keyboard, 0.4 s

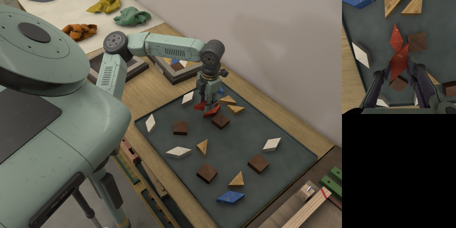R 138 778 725, 1 100 0, 52 0 -85, 38. Base. Camera 882, 0 76 65, 100 1 0

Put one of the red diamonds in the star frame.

> a77 r1 w56 e4 x38
